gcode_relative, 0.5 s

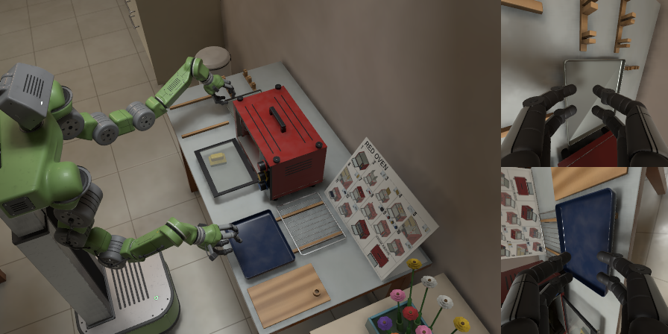R 498 -337 95, 70 -1 -71, -71 0 -70, 38, tips 19 -27 146, 18 27 147, -18 27 146, -18 -27 146. L 753 395 86, 53 0 -85, 85 0 53, 23, tips 18 19 147, 18 -20 146, -18 -20 146, -18 20 147. Base. Camera 317 -1106 1442, 21 60 -77, 92 -38 -5

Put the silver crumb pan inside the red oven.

T1 G91 G1 X-0.2 Y0.0 Z0.1 A0.0 B0.0 C0.0 S24.5
T1 M100 (thumb) 0.0 5.9 -0.5
T1 M100 (index) 0.0 -7.9 -1.0
T1 M100 (middle) 0.0 -6.6 -1.0
T1 M100 (ring) 0.0 7.2 -1.0
T2 G91 G1 X-10.6 Y-35.0 Z-47.1 A-0.1 B0.2 C-0.9 S23.5
